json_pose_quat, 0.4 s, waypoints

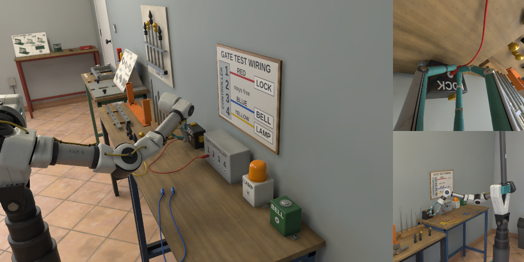R 692 274 45, 25 52 -81, -30 84 45, 4, tips 0 -13 198, 3 5 197, -5 5 198. Base. Camera 390 -1188 720, 23 89 -39, 96 -27 -7
{"arm": {"position": [0.692, 0.274, 0.045], "rotation": [0.164, -0.115, 0.945, 0.257], "gripper": 0.004, "thumb": [0.000, -0.013, 0.198], "index": [0.003, 0.005, 0.197], "middle": [-0.005, 0.005, 0.198]}, "base": [0.000, 0.000, 0.000]}

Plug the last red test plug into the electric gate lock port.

{"arm": {"position": [0.704, 0.274, 0.048], "rotation": [0.177, -0.113, 0.944, 0.255], "gripper": 0.047, "thumb": [0.000, 0.021, 0.183], "index": [-0.032, -0.018, 0.174], "middle": [0.031, -0.020, 0.173]}}
